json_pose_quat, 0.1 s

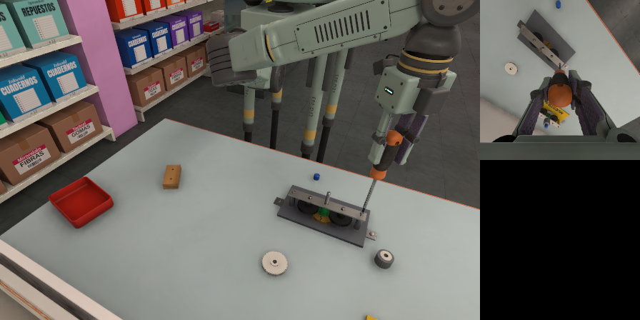R 529 426 219, 0 -1 -100, -77 64 0, 30. Base. Camera 1002 440 520, -64 -45 -63, -57 82 0
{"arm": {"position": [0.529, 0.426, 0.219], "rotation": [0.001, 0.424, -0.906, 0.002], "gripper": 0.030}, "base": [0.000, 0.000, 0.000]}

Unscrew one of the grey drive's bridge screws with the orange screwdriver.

{"arm": {"position": [0.529, 0.427, 0.219], "rotation": [0.000, 0.166, -0.986, -0.002], "gripper": 0.000}}
